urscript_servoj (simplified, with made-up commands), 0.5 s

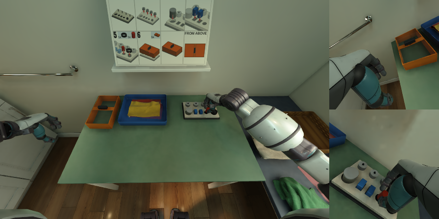R joints 38 52 -32 115 31 -65 37, 659 -290 77, 4 0 -100, 100 9 4, 16, tips 22 38 153, 30 74 154, 6 75 155. L joints 38 111 -58 130 30 -32 85, 440 548 161, -1 0 -100, -97 -26 1, 56, tips 22 -19 154, 30 -96 155, 6 -96 155. Torso joints 510. Base. Head 0 52. Camera 170 0 693, 61 0 -79, 0 -100 0
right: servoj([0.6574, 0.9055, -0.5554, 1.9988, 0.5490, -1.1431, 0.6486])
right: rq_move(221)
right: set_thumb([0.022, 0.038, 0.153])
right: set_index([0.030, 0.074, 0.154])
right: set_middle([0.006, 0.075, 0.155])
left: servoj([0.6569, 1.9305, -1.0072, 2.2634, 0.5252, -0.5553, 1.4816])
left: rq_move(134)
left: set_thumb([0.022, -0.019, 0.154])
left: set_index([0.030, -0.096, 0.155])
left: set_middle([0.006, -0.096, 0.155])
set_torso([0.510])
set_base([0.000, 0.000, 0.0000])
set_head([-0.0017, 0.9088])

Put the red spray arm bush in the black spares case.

right: servoj([0.6644, 0.8935, -0.5756, 1.9663, 0.5319, -1.1140, 0.6484])
right: rq_move(253)
right: set_thumb([0.022, 0.044, 0.151])
right: set_index([0.030, 0.071, 0.154])
right: set_middle([0.006, 0.072, 0.154])
left: servoj([0.6593, 1.9336, -1.0069, 2.2647, 0.5257, -0.5530, 1.4828])
left: set_middle([0.006, -0.095, 0.154])
set_torso([0.509])
